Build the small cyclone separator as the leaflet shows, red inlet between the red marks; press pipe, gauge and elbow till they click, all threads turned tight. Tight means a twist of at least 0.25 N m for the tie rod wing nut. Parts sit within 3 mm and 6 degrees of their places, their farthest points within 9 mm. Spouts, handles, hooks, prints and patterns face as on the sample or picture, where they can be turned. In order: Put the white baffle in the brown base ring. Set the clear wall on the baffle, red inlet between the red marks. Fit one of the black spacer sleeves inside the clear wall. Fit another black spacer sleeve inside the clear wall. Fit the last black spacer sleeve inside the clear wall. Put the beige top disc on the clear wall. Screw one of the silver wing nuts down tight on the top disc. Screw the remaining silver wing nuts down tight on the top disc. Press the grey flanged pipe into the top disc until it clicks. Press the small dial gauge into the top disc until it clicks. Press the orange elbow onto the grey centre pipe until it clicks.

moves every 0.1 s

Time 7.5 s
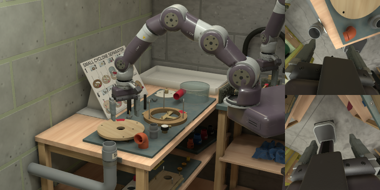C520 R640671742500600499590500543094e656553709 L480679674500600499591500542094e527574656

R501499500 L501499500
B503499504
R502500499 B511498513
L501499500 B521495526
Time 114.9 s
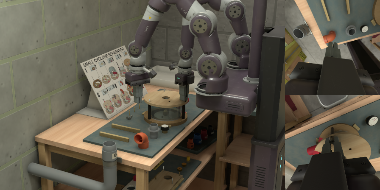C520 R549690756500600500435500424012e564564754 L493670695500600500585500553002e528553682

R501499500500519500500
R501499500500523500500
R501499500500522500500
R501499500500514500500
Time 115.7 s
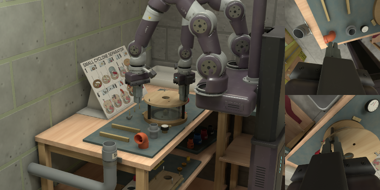C520 R549690755500600500414500449012e564564754 L493670695500600500585500553002e528553682

hold
hold
hold
R500499500 L501500501500499500534
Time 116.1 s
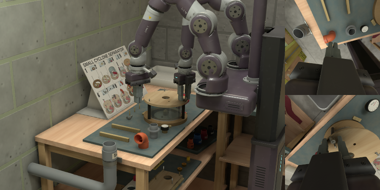C520 R549690756501600500414501450030e564564754 L493670695500600500585500553002e528553682

R501493500 L500502505500496500500
R501485501500501501500 L499506512500492500500
R499476505500504500500 L497511524500485500500
R496472511500509500506 L496516534500478500500
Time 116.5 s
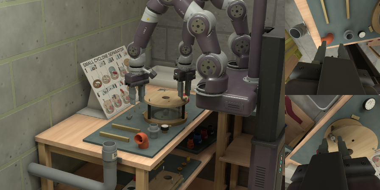C520 R548684756500600500412500452030e569559754 L492673700500600499577500563036e525556686

R492480520500518500500 L494521542500473500500
R487491530500527500500 L493523546500470500500
R482499538500535500500 L493524548501469500500
R480501543500540500500 L492524548501469501500
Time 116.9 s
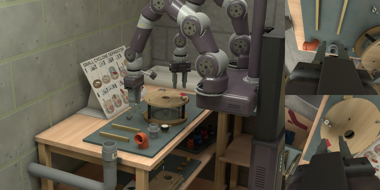C520 R543679768500600500401500488036e571557761 L489683719501600499544501590036e519566699

R479502545500541500500 L493524547501470501500
R480502546501542500500 L493523547501470500500
R480502545501542500500 L493523547501469500500
R479502544501541500500 L493524547501469501500
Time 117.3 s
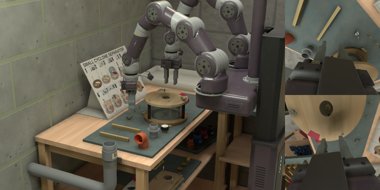C520 R534680788500600499412501548036e567562772 L486694739501600499500501600036e516579713

R480503541501537500500 L493523546501470501500
R483505536501533500500 L493522543501471500500
R487509529501527500500 L494521535501476500500
R489515524501523500500 L496520526501483501500
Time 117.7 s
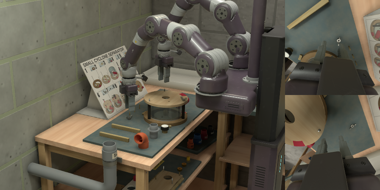C520 R527683804501600499445501584036e563569781 L483704758501600499460502591036e515595723

R487524525501524501500 L498515515502490501500
R485532529501528501500 L499511507502495501500
R485537531501529500500
R486537530501528500500
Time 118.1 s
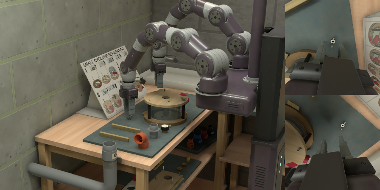C520 R521696816501600499482501598036e556583791 L483709762500600500451500587036e515601726

R488533524501523501500 L500499499500500500500
R492528516501516501500
R496520508501509501500 L501499498
R498513502
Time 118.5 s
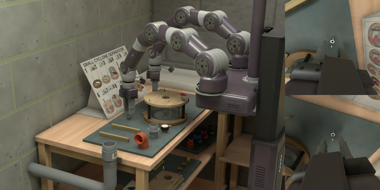C520 R518709824501600499507501600036e553597796 L482709762500600500451500587036e515601726

R500506500501501501500
R500501499
R500499499500500500500
R500499499
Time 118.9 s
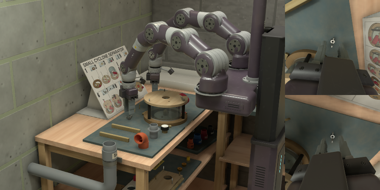C520 R517710825500600500509500600036e553598797 L483709762500600500451500587036e515601726

hold
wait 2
R500498498
R500498497 L500499498
hold
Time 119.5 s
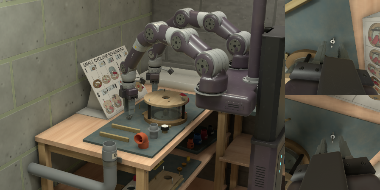C520 R517710824500600500508500600036e553598797 L482709762500600500451500587036e515601726

hold
hold
R500504499500499500490 L501504499500499500487
R500509500 L501509499
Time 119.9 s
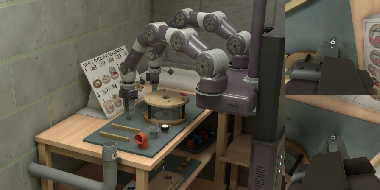C520 R517712824501600500508500600026e552599797 L482711762500600500450500587036e515602726

R501513500500499500500 L501514500
R501514499 L500515500
R500512499 L500511499
R500507499 L500506499
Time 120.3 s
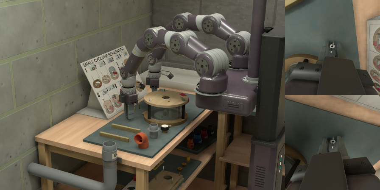C520 R517717825501600499507501600026e551604797 L482716762500600500450501587023e514607727

R501503499 L501503498
L501502498
R501500499
hold
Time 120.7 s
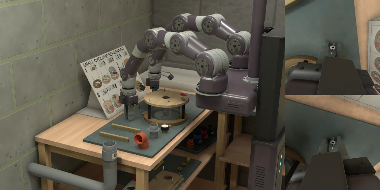C520 R517718825500600500507500600026e551605798 L482717762500600500450500587023e514608727

R500499499
R500498499501500500474 L501499499500500500477
hold
hold
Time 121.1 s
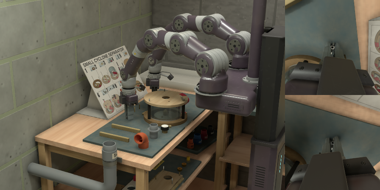C520 R517718825501600500507500600012e551605797 L483717762500600500450501587013e514608727

hold
hold
hold
R501491498 L500491499
R501482498500498500500 L501482499
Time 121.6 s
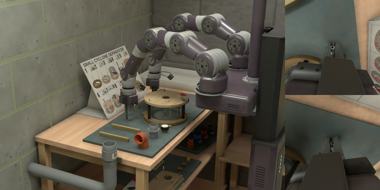C520 R517717825500600500507500600012e551604797 L482716762500600500450500587013e514607727

R502469495500492500500 L504468498500504500500
R504459490500484500500 L508457497500510500500
R507460484500472500500 L514450495500520500500
R508467479500463499500 L519449493500528500500
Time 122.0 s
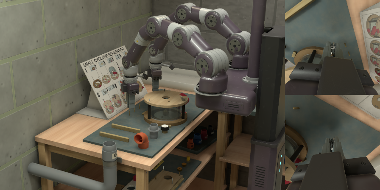C520 R518702821500600501482499598012e554590793 L485700761500600500464500593013e518592724

R509473477500458499500 L523451493500534499500
R508476477499457499500 L525457492499538499500
R508478477499456499500 L527468492499540500500
R509478477500456500500 L527479492500540500500
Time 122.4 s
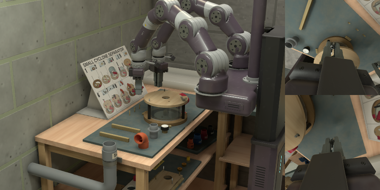C520 R521692812500600500427500569012e558579787 L496682758499600500517500598013e526575719

R509478476500457500500 L526488492500538499500
R508479477500458499500 L523494493499534499500
R508481477500457499500 L515501495499523500500
R508483477500457500500 L507506498500511500500
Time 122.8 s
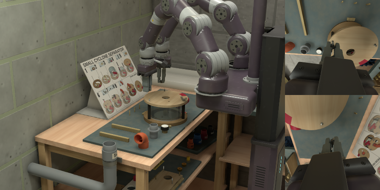C520 R525683802500600501401500511012e562569780 L505679756500600499561501579013e531570717

R508487477500457500500 L503505499
R509490478500458499500
R509495478500459499500
R508500480499463500500 L500499499
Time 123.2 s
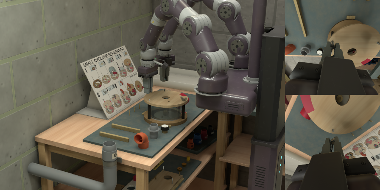C520 R528679793500600501414500450012e565564773 L505681756500600500563500578013e531571718

R505505486499475500500
R502507493500487500500
R501505497500495500500
hold
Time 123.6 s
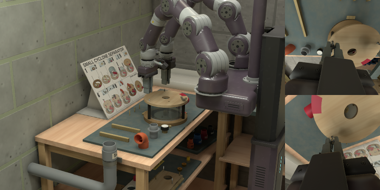C520 R529681789500600500429500430012e564565772 L505681756500600500563500578013e531571718

R501500499
hold
hold
hold
R499504501 L504505497
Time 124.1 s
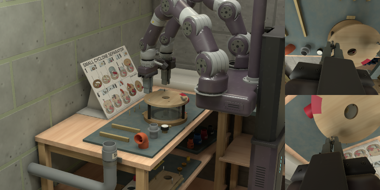C520 R529682789500600500429500430012e564565772 L505681756500600500563500578013e531571718

R498509502 L507510494
R498511503 L508512493
R498511502 L507511494
R499508501 L505508496
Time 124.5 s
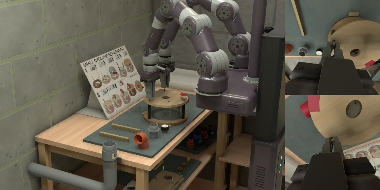C520 R528687790500600500429500430012e561569774 L508686753500600500563500578013e531572719

R500505500 L502505498
R500503499 L501504499
R500503499 L500504499
R500502499
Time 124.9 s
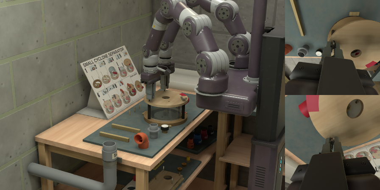C520 R528688790500600500429500430012e560570775 L508687753500600500563500578013e531573719

hold
hold
R500500500 L500502500
R499498500 L500501500
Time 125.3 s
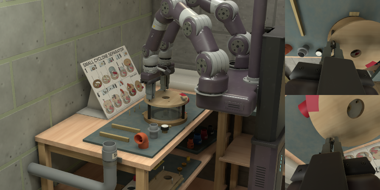C520 R528689790500600500429500430012e560571775 L508687753500600500563500578013e531573719

R499498499 L500501499
R499498497 L500501497
R501499497 L502502497
R503499499 L503502498
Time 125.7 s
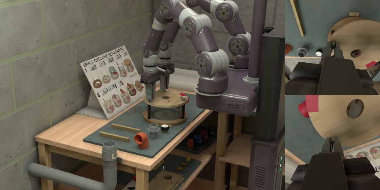C520 R528689790500600500429500430012e560570775 L508687753500600500563500578013e531573719

R502499500 L502502500
R501500501
R500500500 L501503500
R500501498 L501503499
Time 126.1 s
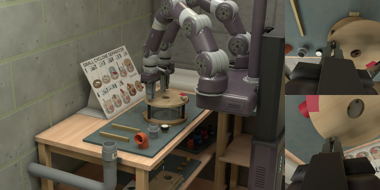C520 R528689790500600500429500430012e560570775 L508687753500600500563500578013e531573720

hold
L501504498
hold
hold
L501500499
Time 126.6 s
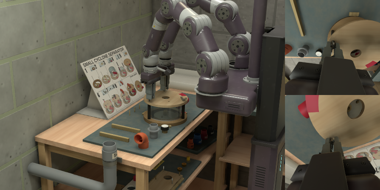C520 R528689790500600500429500430012e560571775 L508687753500600500563500578013e531573719

L500497499
L498496501
L496496502
L497499501
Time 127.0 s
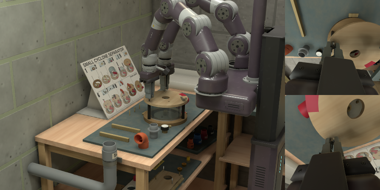C520 R528689790500600500429500430012e560571775 L507687754500600500563500578013e531573719

L499502500
L500504500
L501503499
L501502499
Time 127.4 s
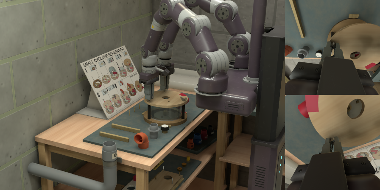C520 R528689790500600500429500430012e560571775 L507688754500600500563500578013e530574720

hold
hold
hold
R501501499 L501501499
R501502499500504500500 L501503499500504500500
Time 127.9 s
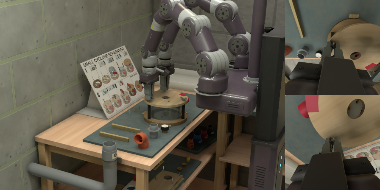C520 R528690790500600500428500430012e560571775 L507689754500600500564500577013e530575720

R501501499500525500500 L500503499500525500500
R500500499500547501500 L500501499500547500500
R500500499500557500500 L500500499501558500500
R500500499500559500500 L500500499501560500500
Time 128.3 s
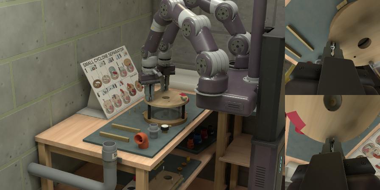C520 R528690790500600500400500492012e559571775 L507689754500600500598500519013e530575721

R500500499500560501500 L500500499500560501500
R500500499500560501500 L500500499500560501500
R501500500500560501500 L500500499501560500500
R501500500500560501500 L500500499501560500500
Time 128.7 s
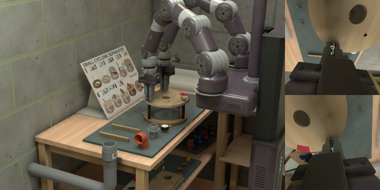C520 R528690790500600500431500573012e559571775 L507689754500600500576500435013e530575720

R501500499500560501500 L500500499501560501500
R501500499500560501500 L500500498501560501500
R501500499500560501500 L500500499501560501500
R501500499500556500537 L500501499500556501536
